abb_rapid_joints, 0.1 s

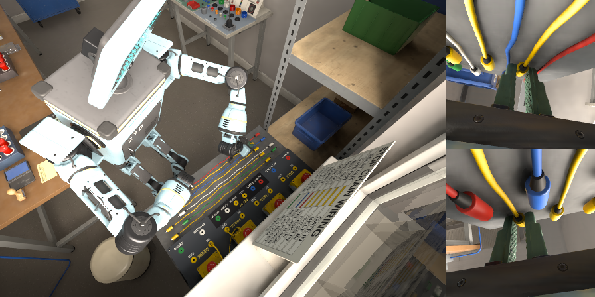R joints 104 21 -128 111 88 -100 29, 278 -248 15, -30 -70 -64, 92 -39 0, 13. L joints 109 20 -129 94 54 -94 -25, 507 270 18, 31 70 -64, -91 41 0, 13. Torso joints 430. Base. Camera 645 -311 983, -23 44 -87, 90 44 -1
T_ROB_R: MoveAbsJ [103.6,21.5,-127.6,111.5,88.4,-100.0,29.3], vmax, fine, tool0;
T_ROB_R: g_MoveTo 12.5;
T_ROB_L: MoveAbsJ [108.6,20.2,-129.5,94.4,54.0,-93.9,-25.5], vmax, fine, tool0;
T_ROB_L: g_MoveTo 12.8;
Set_torso [430.4];
Set_base [0.0,0.0,0.0];

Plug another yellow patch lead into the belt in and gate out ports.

T_ROB_R: MoveAbsJ [103.5,21.6,-127.8,111.5,88.1,-99.8,29.2], vmax, fine, tool0;
T_ROB_R: g_MoveTo 0.3;
T_ROB_L: MoveAbsJ [108.5,20.2,-129.5,94.3,54.2,-93.7,-25.7], vmax, fine, tool0;
T_ROB_L: g_MoveTo 0.0;
Set_base [0.1,0.0,0.0];
